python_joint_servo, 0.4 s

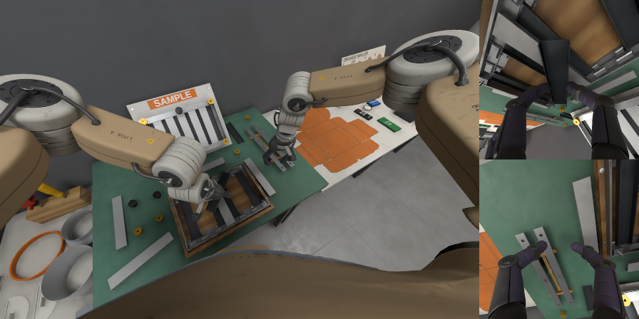R joints 97 17 -121 82 -61 10 63, 434 -205 76, 0 0 -100, -5 100 0, 39, tips 0 -28 146, 0 28 147. L joints 91 -1 -114 112 -66 -31 86, 338 35 76, 35 -16 -92, 42 91 0, 25, tips 0 20 145, 0 -22 146. Torso joints 599. Base. Camera 90 -10 599, 58 -8 -81, -14 -99 0
right.servo_j([1.690, 0.292, -2.120, 1.430, -1.069, 0.175, 1.099])
right.gripper.move(0.039)
right.move_thumb(0.000, -0.028, 0.146)
right.move_index(0.000, 0.028, 0.147)
left.servo_j([1.590, -0.026, -1.993, 1.949, -1.144, -0.537, 1.498])
left.gripper.move(0.025)
left.move_thumb(0.000, 0.020, 0.145)
left.move_index(0.000, -0.022, 0.146)
torso.move(0.599)
base.move(0.000, 0.000, 0.000)

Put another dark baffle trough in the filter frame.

right.move_index(0.000, 0.027, 0.147)
left.gripper.move(0.010)
left.move_thumb(0.000, -0.006, 0.134)
left.move_index(0.000, 0.018, 0.125)
base.move(0.004, -0.044, 0.186)
